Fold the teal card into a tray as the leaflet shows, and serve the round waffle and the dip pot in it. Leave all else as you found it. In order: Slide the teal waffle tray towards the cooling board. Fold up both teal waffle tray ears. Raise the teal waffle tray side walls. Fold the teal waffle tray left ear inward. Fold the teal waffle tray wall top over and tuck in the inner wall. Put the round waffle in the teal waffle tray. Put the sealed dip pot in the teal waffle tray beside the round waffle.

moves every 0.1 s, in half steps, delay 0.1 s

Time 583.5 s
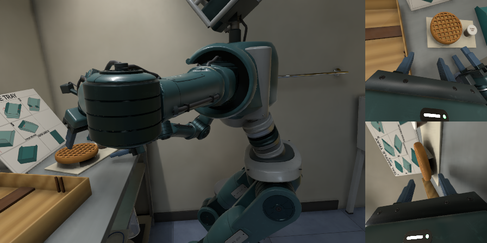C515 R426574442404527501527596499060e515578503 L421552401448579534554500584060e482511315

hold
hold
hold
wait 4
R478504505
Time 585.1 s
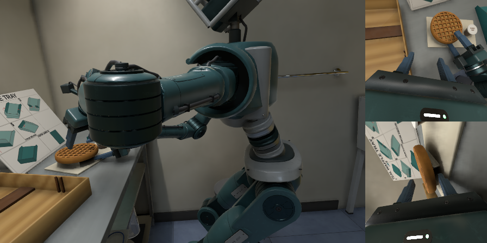C515 R408576444404527501527596499060e510575498 L422552401449579534554500584060e482511315

hold
hold
R502502499500500500497
R500502500500500500496
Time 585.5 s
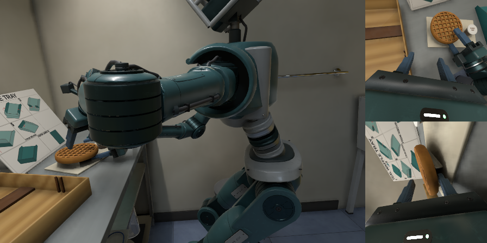C515 R407576445404527501527596499060e509574497 L422552401449579534554500584060e482511315

R500500500500500500497
hold
R500500500500500500497
hold
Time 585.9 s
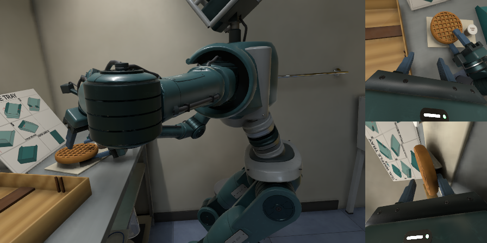C515 R407576445404527501527596499051e509574497 L422552401449579534554500584060e482511315

R500500500500500500497
hold
R500500500500500500497
hold
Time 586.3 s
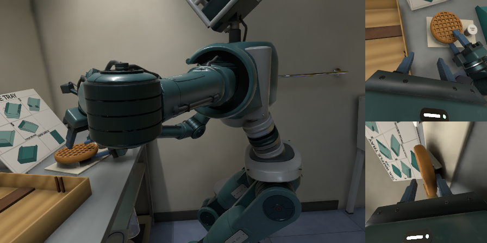C515 R407576445404527501527596499045e509574497 L422552401449579534554500584060e482511315

R500500500500500500497
hold
R500500500500500500497
hold
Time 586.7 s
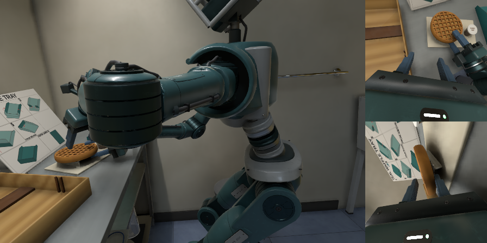C515 R407576445404527501527596499039e509574497 L422552401449579534554500584060e482511315

R500500500500500500497
hold
R500500500500500500497
hold
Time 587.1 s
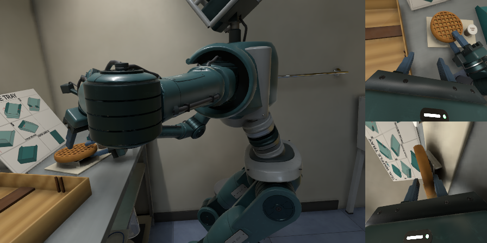C515 R407576445404527501527596499033e509574497 L422552401449579534554500584060e482511315

R500500500500500500497
hold
R500500500500500500497
hold
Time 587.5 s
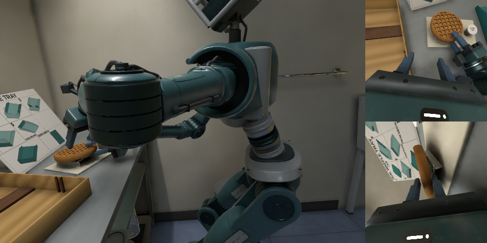C515 R407576445404527501527596499027e509574497 L422552401449579534554500584060e482511315

R500500500500500500497
hold
R500500500
R500498500500500500497
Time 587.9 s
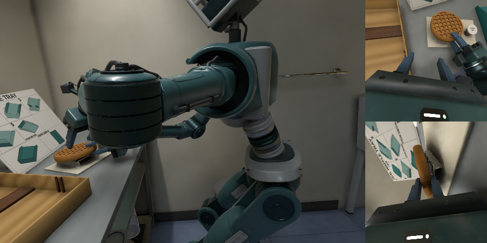C515 R407576445404527501527596499024e509574497 L422552401449579534554500584060e482511315

R500494500
R500492500
R500490500500500500497
R502490499e494494505
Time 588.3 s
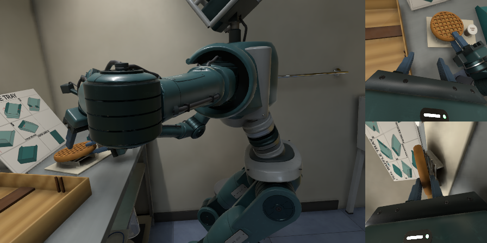C515 R407574445404527501527596499021e509574497 L422552401449579534554500584060e482511315

R502492499
R500492500502500499497
R498490501
R500492500
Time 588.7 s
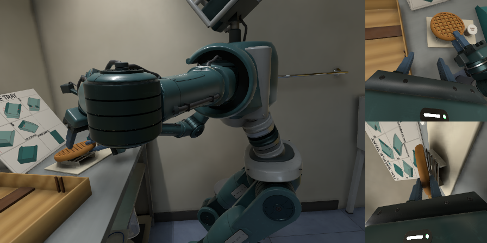C515 R407572445404527501527596499018e508573498 L422552401449579534554500584060e482511315

R501494502
hold
R500498500
hold
hold
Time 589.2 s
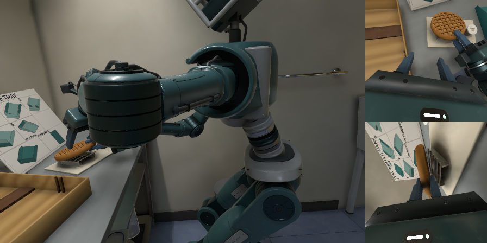C515 R407572445404527501527596499018e508573498 L422552401449579534554500584060e482511315

R500486500
R500470500
R502454499
R503446505e482484504
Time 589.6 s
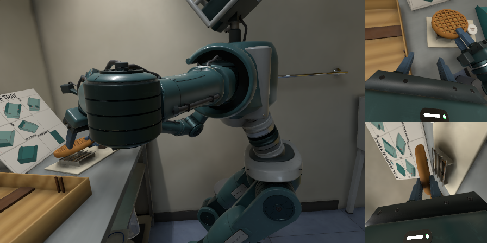C515 R407566445404528501528596499018e506572498 L422552401449579534554500584060e482511315

R501440533498502496500e479480521
R502442566498508492500e486482534
R505452589500514491500e493488539
R506466600498518492500e501492542
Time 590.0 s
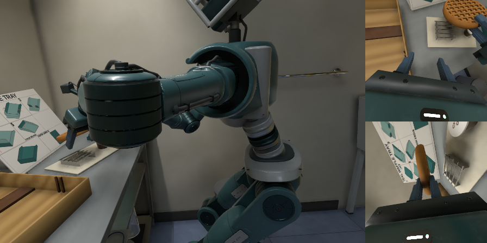C515 R408554454405531504531595497018e503569502 L422552401449579534554500584060e482511315

R505478607499518494500e507494546
R505484607499518494500e511496548
R504488610500516496500e514496551
R505492607500512496500e521496555
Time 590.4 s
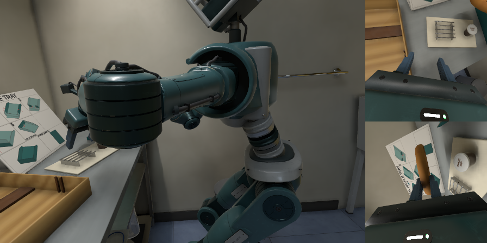C515 R410550478409537517536593491018e505567512 L422552401449579534554500584060e483511315

R506498606500508496500e527494558
R506504606500506496500e532494560
R504510606500502496500e539492563
R505514603500496496500e545490567
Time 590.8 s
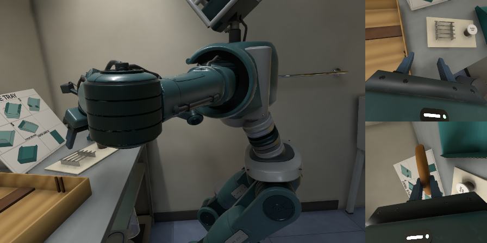C515 R411549502411540521539591489018e510566525 L422552401449579534554500584060e483511315

R505520603500490496500e554486571
R504526592500486496500e555482564
R501534555500492496500
R497538517499498494500
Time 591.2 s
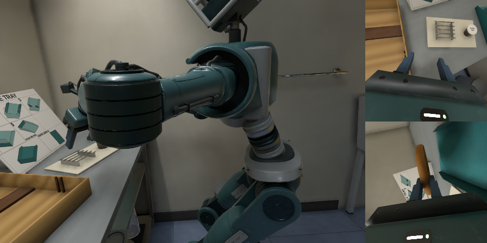C515 R413554523411544514543590492018e522563540 L422551401448579534554500584060e483511315

R496528500
R499512498
R500504500500500500500
R499500498
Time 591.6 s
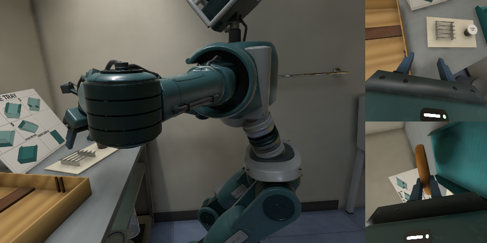C515 R412559523412546514546589492018e524564540 L422552401449579534554500584060e482511315

hold
hold
R496520518501500497500
R489540532502500495500
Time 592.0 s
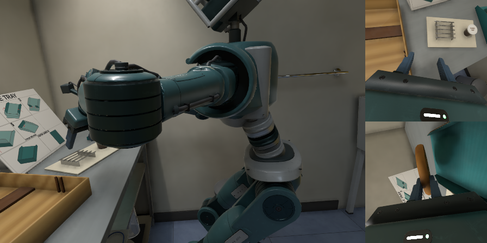C515 R412561525413547514546588492018e524564540 L422552401449579534554500584060e482511315

R490540525499500494500
R495526507500500496500
R500516500
R500510500499500498515
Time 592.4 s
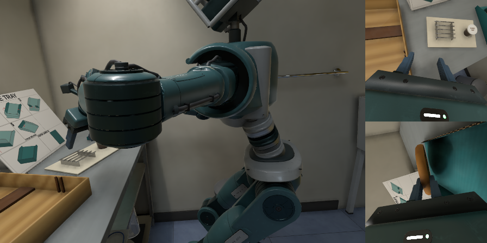C515 R411567528415550514550587492018e524564540 L422552401449579534554500584060e482511315

R496506502498500496500
R496502500498500492522
R499510498497500481500
R502520499497500472516e471476505
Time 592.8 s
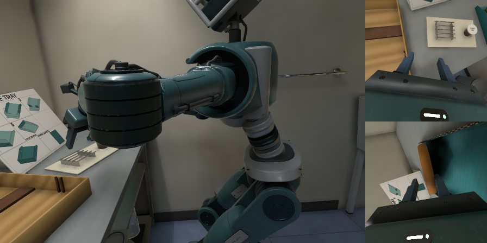C515 R410569528417555513554584491046e523564540 L422552401449579534554500584060e482511315

R503526501496500470500
R503528501495500469510
R504528498496500470500
R505528497497500472500
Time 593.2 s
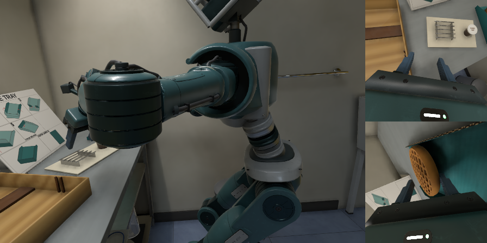C515 R411574528432573511571569488065e517559540 L422552401449579534554500584060e482511315

R506528499497500477500
R510522497497500481500
R517514498
R523504497
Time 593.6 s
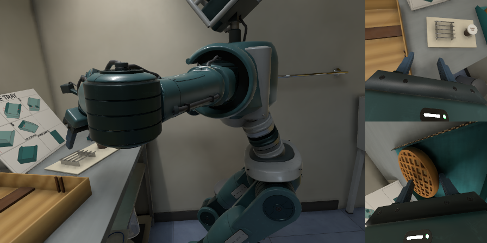C515 R414580527445583509582556486065e513557539 L422552401449579534554500584060e482511315

R528500497500500500500
R525498496
R514498497
R506500499
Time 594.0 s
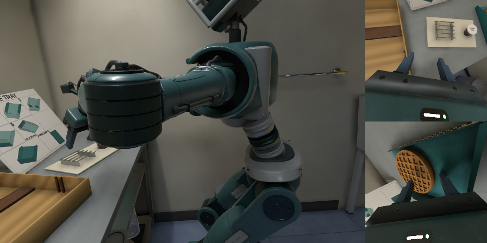C515 R418580527445583509582556486064e516558540 L422552401449579534554500584060e482511315

hold
hold
R504478500
R508452498
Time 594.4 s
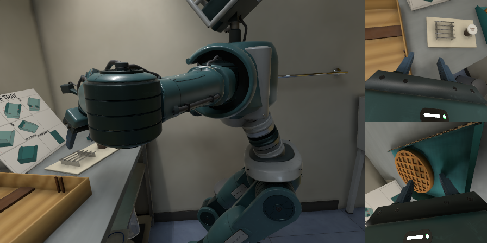C515 R419579526445583509582556486064e516558540 L422552401449579534554500584060e482511315

R508436498e487472513
R509432500502496499515
R506448499510480502500
R503468496518464504500
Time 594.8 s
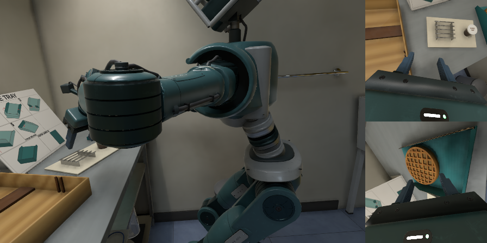C515 R421565526444583508582556490069e514553543 L422552401449579534554500584060e482511315

R500478491522456504500
R498482487524454504500
R498482483524456504500
R497482481522456504500
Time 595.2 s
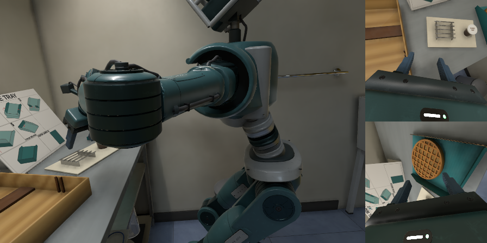C515 R420560524440580502578557527079e515550546 L422552401449579534554500584060e482511315

R498484479523456506500
R496484475523456506500
R496486470525456505500
R495490469525456505500
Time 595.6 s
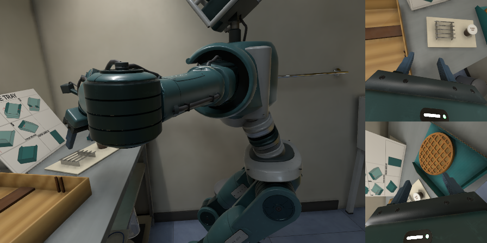C515 R419556518438578495558550565079e514546548 L422552401449579534554500584060e482511315

R496490466523458506500
R496492462523458506500
R495494458523456506500
R494498456525456505500
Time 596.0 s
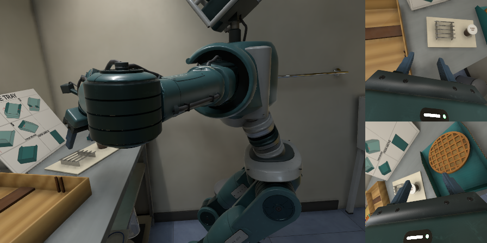C515 R418555511437577489534540585079e513544548 L422552401449579534554500584060e482511315

R493500454525456505500
R493504450523456506500
R493510445523456506500
R495516445522458504500
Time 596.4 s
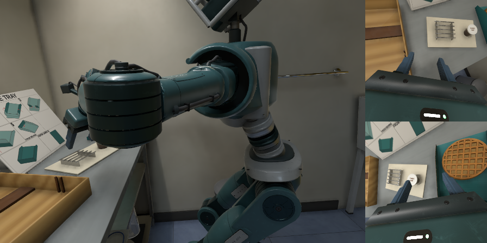C515 R417555500440578482500523597079e508542546 L422552401449579534554500584060e482511315

R494524438522456504500
R491532437522456504500
R492546435521456503500
R494552438519460502500
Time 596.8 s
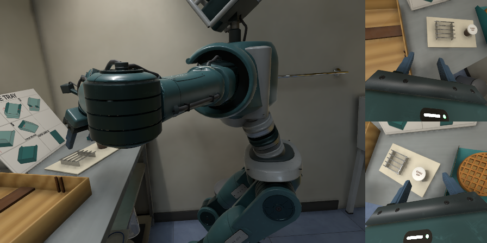C515 R415562486445580475467506594079e503541541 L422552401449579534554500584060e482511315

R496536462512476501500
R499514485504490500500
hold
R500500500
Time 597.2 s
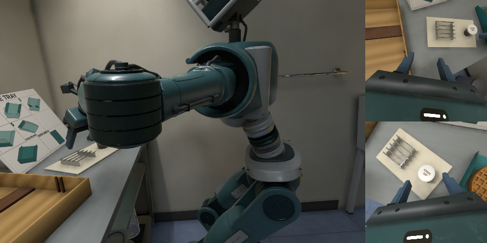C515 R414568479450582473452500588079e499543536 L422552401449579534554500584060e482511315

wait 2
R487522491
R474544484e489510479
R471548483e488508477
R476540488
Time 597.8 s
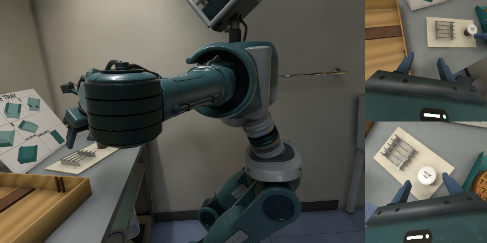C515 R411573478450582472452500588079e498544533 L422552401449579534554500584060e482511315

R479534488
R480530488
R487518493
hold
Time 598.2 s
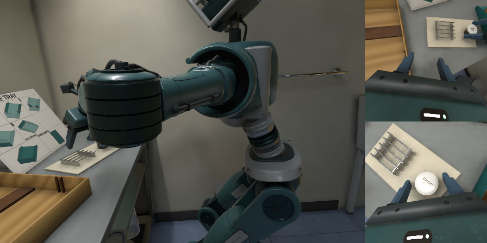C515 R406581475450582473452500588079e496546528 L422552401449579534554500584060e482511315

hold
R501500502500500500497
hold
R500500500500500500497
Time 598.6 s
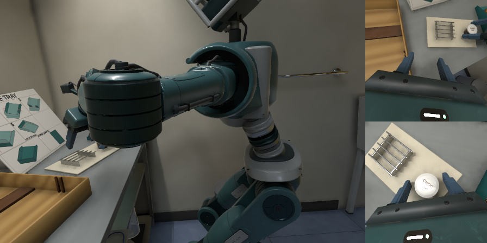C515 R405582475450582473452500588077e496546528 L422552401449579534554500584060e482511315

hold
R500500500500500500497
hold
R500500500500500500497
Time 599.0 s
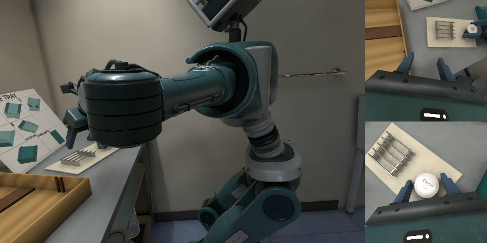C515 R405582475450582472452500588071e496546528 L422552401449579534554500584060e482511315

hold
R500500500500500500497
hold
R500500500500500500497
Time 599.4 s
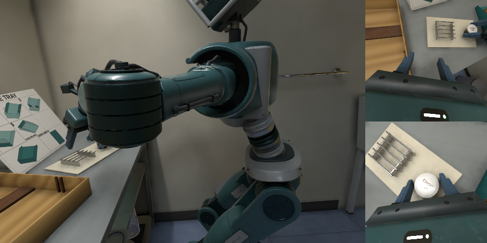C515 R405582475450582472452500588065e496546528 L422552401449579534554500584060e482511315

hold
R500500500500500500497
hold
R500500500500500500497
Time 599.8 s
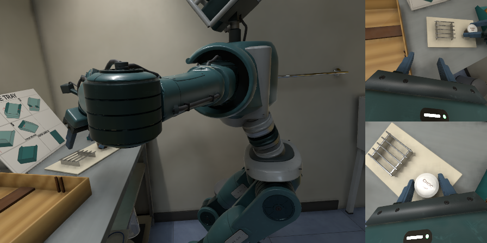C515 R405582475450582472452500588059e496546528 L422552401449579534554500584060e482511315

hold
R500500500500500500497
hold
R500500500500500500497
